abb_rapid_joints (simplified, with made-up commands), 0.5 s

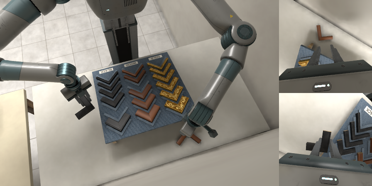R joints 77 64 -104 137 -121 75 54, 422 -303 153, 13 0 -99, -41 91 -5, 33. L joints 79 24 -92 75 -99 80 88, 709 147 158, 2 0 -100, 60 -80 2, 43. Torso joints 892. Base. Camera 818 -104 1086, -36 9 -93, 28 96 -2
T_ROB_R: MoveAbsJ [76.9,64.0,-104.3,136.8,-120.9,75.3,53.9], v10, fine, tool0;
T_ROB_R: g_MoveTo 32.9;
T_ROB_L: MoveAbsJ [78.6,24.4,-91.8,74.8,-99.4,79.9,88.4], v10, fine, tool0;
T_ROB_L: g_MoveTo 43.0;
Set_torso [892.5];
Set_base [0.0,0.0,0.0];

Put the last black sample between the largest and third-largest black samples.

T_ROB_R: MoveAbsJ [73.6,53.8,-98.6,135.0,-121.7,81.1,86.6], v150, fine, tool0;
T_ROB_R: g_MoveTo 23.3;
T_ROB_L: MoveAbsJ [73.8,24.3,-92.6,62.7,-99.5,75.0,75.9], v200, fine, tool0;
Set_base [0.1,0.2,0.0];
